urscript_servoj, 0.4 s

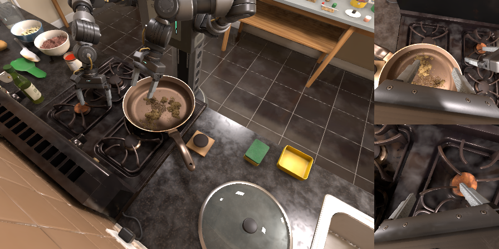R joints 112 -3 -113 60 -56 15 -51, 702 30 40, 39 25 -89, 53 -85 0, 110. L joints 141 32 -123 102 -60 13 -29, 614 247 179, 54 -8 -84, -16 -99 -1, 80. Torso joints 599. Camera 963 651 743, -46 -26 -85, -53 84 3
servoj([1.9581, -0.0527, -1.9637, 1.0485, -0.9793, 0.2675, -0.8857]) # right
rq_move(0) # right
servoj([2.4654, 0.5579, -2.1466, 1.7784, -1.0509, 0.2197, -0.5110]) # left
rq_move(70) # left
set_torso([0.599])

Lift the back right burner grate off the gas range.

servoj([1.9451, -0.0613, -1.9713, 1.0274, -0.9694, 0.2655, -0.8935]) # right
